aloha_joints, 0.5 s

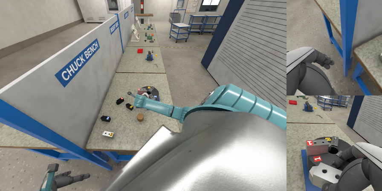R joints 7 32 -22 97 -12 -82 124, 452 -403 146, 48 1 -88, 2 -100 -1, 27, tips 15 26 124, 21 67 125, 4 68 125. L joints -2 24 -33 140 8 -103 96, 287 118 229, -3 -55 -84, -68 -60 42, 96, tips 15 12 123, 21 -106 124, 4 -106 125. Torso joints 566. Base. Head -45 47. Camera 72 -57 743, 49 -48 -73, -70 -71 0
[-0.028, 0.425, -0.575, 2.440, 0.148, -1.794, 1.680, 1.00, 0.015, 0.012, 0.123, 0.021, -0.106, 0.124, 0.004, -0.106, 0.125, 0.121, 0.562, -0.380, 1.698, -0.218, -1.438, 2.165, 0.28, 0.015, 0.026, 0.124, 0.021, 0.067, 0.125, 0.004, 0.068, 0.125, 0.566, 0.000, 0.000, 0.000, -0.782, 0.814]

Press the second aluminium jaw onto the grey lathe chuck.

[-0.027, 0.426, -0.574, 2.442, 0.149, -1.796, 1.680, 1.00, 0.015, 0.012, 0.123, 0.021, -0.106, 0.124, 0.004, -0.106, 0.125, 0.132, 0.651, -0.202, 1.604, -0.126, -1.488, 2.193, 0.13, 0.016, 0.044, 0.119, 0.020, 0.054, 0.122, 0.005, 0.061, 0.123, 0.565, 0.000, 0.000, 0.000, -0.780, 0.815]
